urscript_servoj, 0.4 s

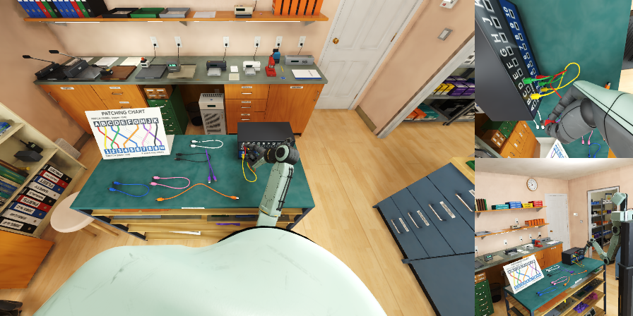R joints -8 16 111 45 -101 138, 592 267 1063, 31 95 -10, -13 -6 -99, 0, tips 20 43 149, 22 68 150, 8 54 76, -13 52 67. Torso joints 703. Base. Head 30 52. Camera 95 37 1677, 53 31 -79, 50 -87 0
servoj([-0.1431, 0.2742, 1.9315, 0.7793, -1.7552, 2.4145])
rq_move(255)
set_thumb([0.020, 0.043, 0.149])
set_index([0.022, 0.068, 0.150])
set_middle([0.008, 0.054, 0.076])
set_ring([-0.013, 0.052, 0.067])
set_torso([0.703])
set_base([0.000, 0.000, 0.0000])
set_head([0.5229, 0.9071])

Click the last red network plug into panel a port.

servoj([-0.1478, 0.2436, 1.7544, 0.7947, -1.6032, 2.2931])
set_thumb([0.022, 0.051, 0.147])
set_index([0.023, 0.059, 0.147])
set_middle([0.008, 0.054, 0.077])
set_ring([-0.013, 0.052, 0.068])
set_base([0.000, 0.000, -0.0002])
set_head([0.5218, 0.9071])
